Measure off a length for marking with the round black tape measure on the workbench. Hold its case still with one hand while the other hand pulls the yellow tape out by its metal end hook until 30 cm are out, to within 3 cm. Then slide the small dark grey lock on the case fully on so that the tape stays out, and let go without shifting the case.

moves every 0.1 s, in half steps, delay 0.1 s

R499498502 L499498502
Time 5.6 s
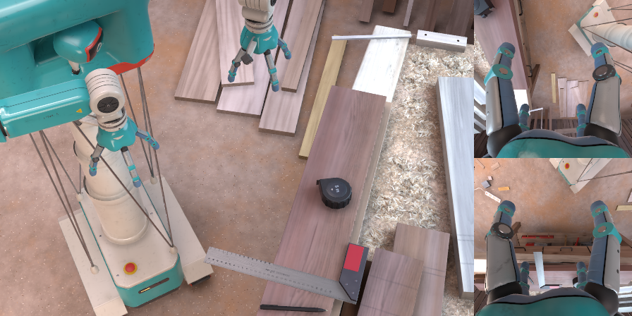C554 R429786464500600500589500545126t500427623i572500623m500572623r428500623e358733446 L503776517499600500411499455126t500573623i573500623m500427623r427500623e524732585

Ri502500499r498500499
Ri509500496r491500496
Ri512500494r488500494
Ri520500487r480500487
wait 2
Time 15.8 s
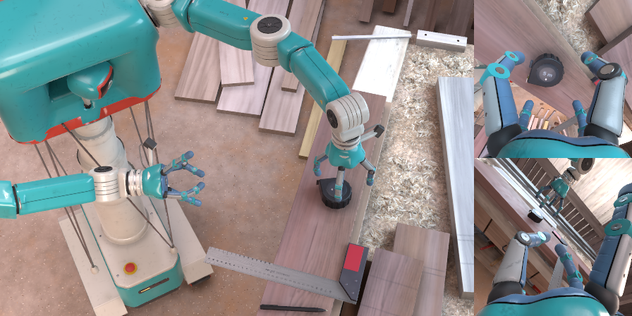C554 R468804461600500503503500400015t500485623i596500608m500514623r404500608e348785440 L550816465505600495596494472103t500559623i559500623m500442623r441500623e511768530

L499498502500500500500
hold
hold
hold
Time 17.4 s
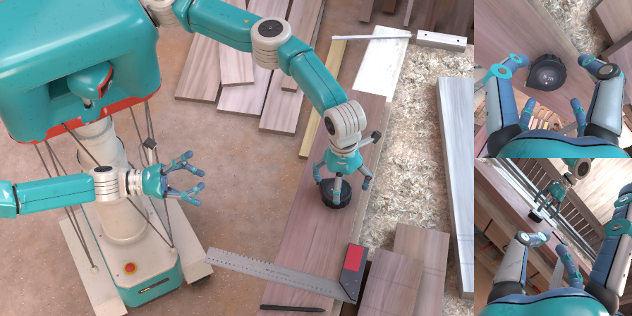C554 R468804461600500503503500400017t500485623i597500608m500515623r403500608e348785440 L549821465504600496596495471091t500553623i552500623m500448623r448500623e511771531

L499534502
L500528500
L499518502
L499510502
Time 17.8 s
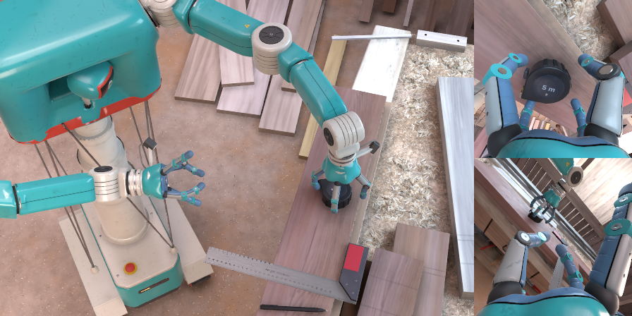C554 R468804461600500503503500400017t500485623i597500608m500515623r403500608e348785440 L548830465504600496595495470095t500554623i554500623m500446623r446500623e511775530

hold
hold
Lt500495500i497500500m500503500r503500500
Lt500494500i496500500m500504500r504500500
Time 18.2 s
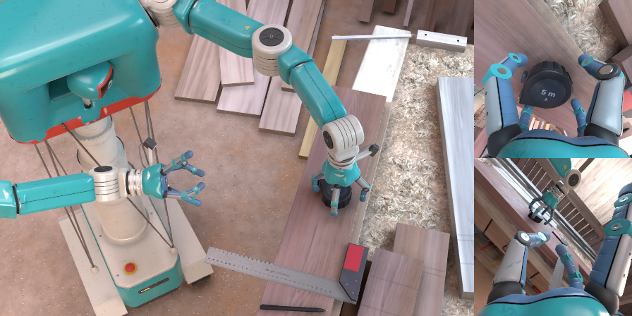C554 R468804461600500503503500400017t500485623i597500608m500515623r403500608e348785440 L548831465504600496595495470095t500554623i554500623m500446623r446500623e511776531

Li496500500m500504500r504500500
Li496500500m500504500r504500500
Li496500500m500499500r504500500
Lt500499500i496500500m500499500r504500500
Lt500498500i495500500r505500500
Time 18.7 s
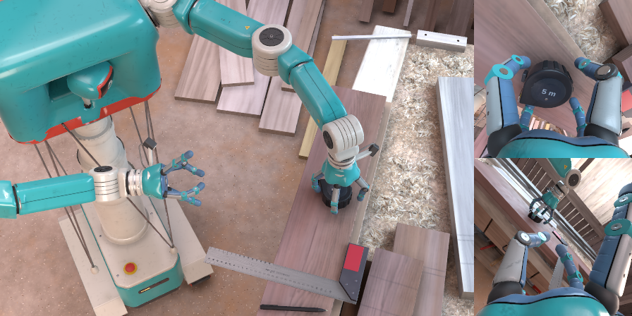C554 R468804461600500503503500400017t500485623i597500608m500515623r403500608e348785440 L548831465504600496595495470086t500549623i549500623m500449623r451500623e511775531

Lt500498500i495500500r505500500
Lt500497500i495500500r505500500
Lt500496500i495500500r505500500
Lt500496500i495500500r505500500
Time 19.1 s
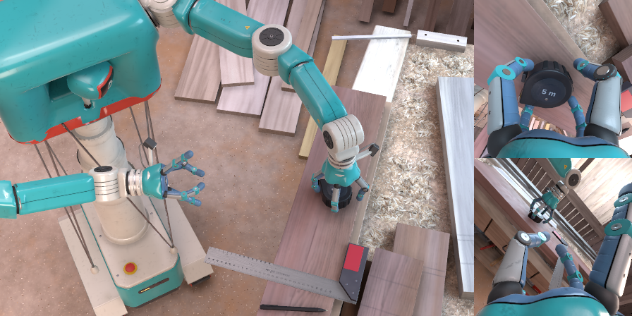C554 R468804461600500503503500400017t500485623i597500608m500515623r403500608e348785440 L548831465504600496595495470085t500546623i544500623m500448623r456500623e511775531

Lt500495500i495500500r505500500
Lt500495500i500500499r505500500
Lt500495500i501500500r505500500
Lt500495500r500500499
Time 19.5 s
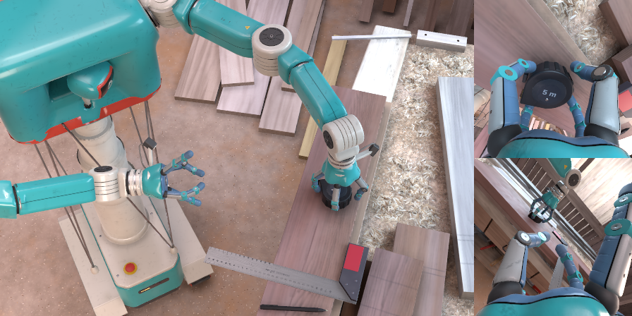C554 R468804461600500503503500400017t500485623i597500608m500515623r403500608e348785440 L548831465504600496595495470078t500540623i541500623m500448623r461500624e511775531

Lt500495500
Lt500495500r499500500
Lt500495500
Lt500495500
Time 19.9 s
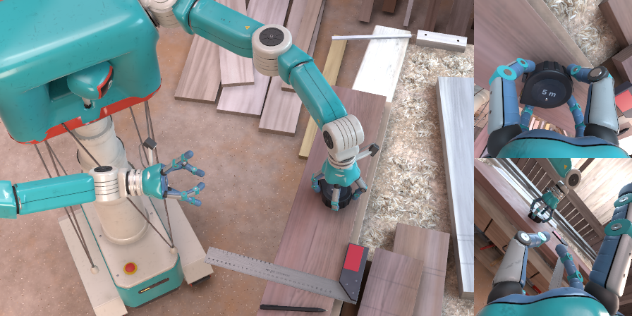C554 R468804461600500503503500400017t500485623i597500608m500515623r403500608e348785440 L548831465504600496595495470072t500534623i542500623m500448623r461500623e511775531

Lt500499500i498500500m500501500r502500500
Lt500491497i485500497m500515499r515500497
Lt500483493i472500492m500530496r527500491
Lt500477490i466500488m500537492r533500487
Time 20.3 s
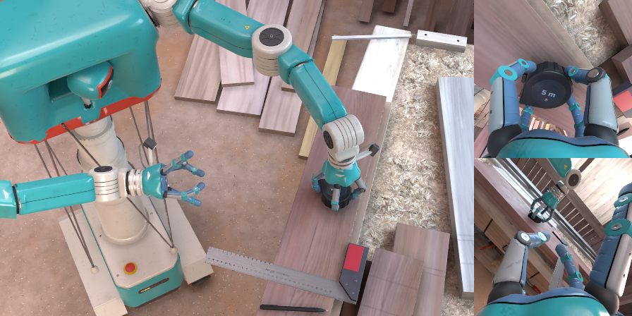C554 R468804461600500503503500400017t500485623i597500608m500515623r403500608e348785440 L548831465504600496595495470068t500531623i540500623m500449623r463500623e511775531

Li466500488r531500487
Lt500479491m500536492
hold
Lr530500488
L499494502
R506498501 L497484501
R515500501 L493466501500494500500
R529500500 L483438499499478502500
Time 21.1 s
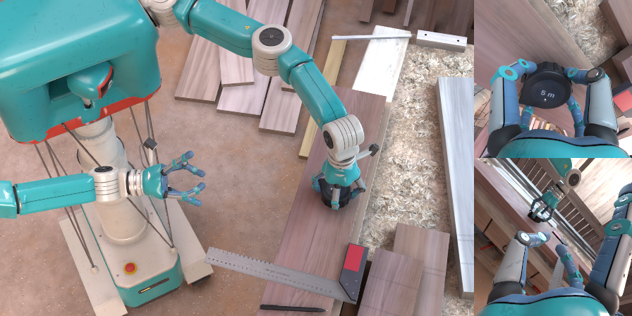C554 R469805461600500503503500400017t500485623i597500608m500515623r403500608e348785440 L548830465504600497595495470066t500529622i540500623m500450623r465500623e511775531

R539502496500502500500 L470416497497462501500
R546504497 L453416496500456500500
R547504498 L441426494500454500500
R546502497 L427440490500454500500
